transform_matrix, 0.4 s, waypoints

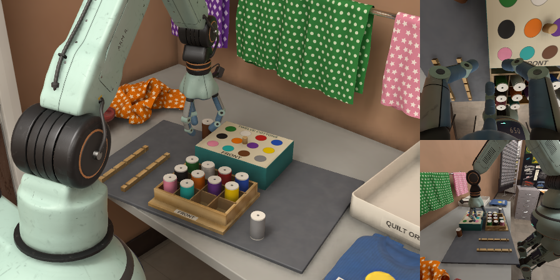R 475 173 903, 0 0 -100, -37 -93 0, 44, tips 0 -30 146, 26 15 147, -26 15 147. Base. Camera -447 -712 1603, 64 59 -50, 68 -74 0
matrix: 0.929 -0.371 0.001 0.475 -0.371 -0.929 -0.005 0.173 0.003 0.004 -1.000 0.903; gripper: 0.044; thumb: 0.000 -0.030 0.146; index: 0.026 0.015 0.147; middle: -0.026 0.015 0.147
base: 0.000 0.000 0.000

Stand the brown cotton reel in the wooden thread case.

matrix: 0.961 -0.276 0.009 0.577 -0.276 -0.961 0.003 0.243 0.008 -0.006 -1.000 0.886
